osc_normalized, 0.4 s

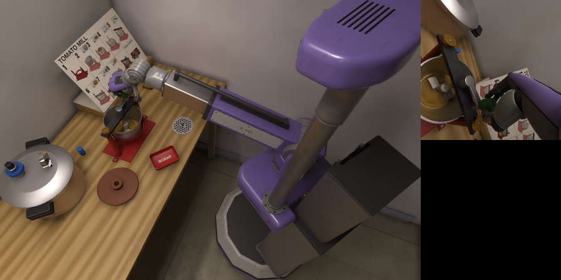R 644 432 243, 35 -21 -91, 55 84 2, 22, tips 15 28 122, 24 65 123, 6 64 123, -7 29 64, -17 31 56. Base. Camera -187 559 1069, 45 -31 -84, -55 -84 2

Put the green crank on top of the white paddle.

[0.000, 0.000, 0.000, 0.000, 0.000, 0.000, 0.25, -0.004, -0.071, 0.007, 0.001, 0.067, 0.004, 0.000, 0.070, 0.005, 0.000, -0.001, 0.019, -0.004, 0.005, 0.017, 0.000, 0.000, 0.000]
